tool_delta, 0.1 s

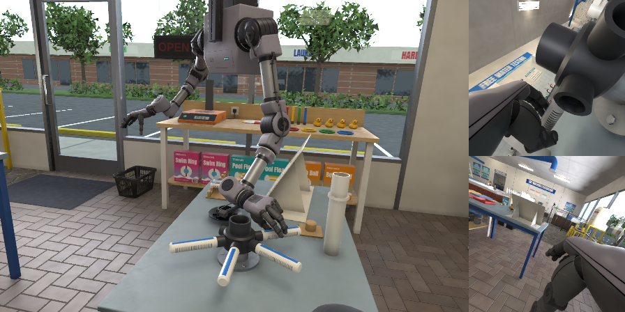R -559 284 1639, -31 93 -21, -94 -26 23, 96, tips 15 -12 123, 26 105 124, 5 106 125, -16 106 122, -40 102 103. L 144 432 794, 64 68 -35, -24 62 75, 34, tips 14 -23 124, 23 -71 126, 5 -73 125, -12 -41 59, -28 -39 53. Base. Camera 497, 1 25 97, 100 -4 0

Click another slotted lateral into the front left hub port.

R500500500 L500500497500500500501t501500501i500499500m500501500r500501506l500501505 B500500500
